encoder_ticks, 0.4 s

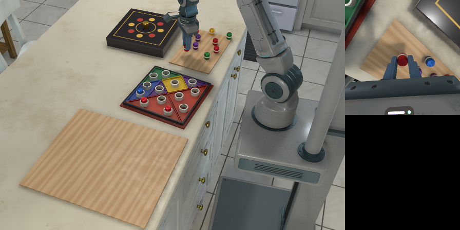R joints 23 28 -17 105 11 48 -80, 458 -288 67, 1 0 -100, 57 -82 0, 23. Torso joints 536. Base. Camera 142 1175 1096, 18 -70 -69, -97 -25 0
2308,2364,1857,3248,2172,2594,1140,23,536,0,0,2048

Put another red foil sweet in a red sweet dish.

2195,2253,1863,3388,2133,2558,1269,20,536,0,0,2048
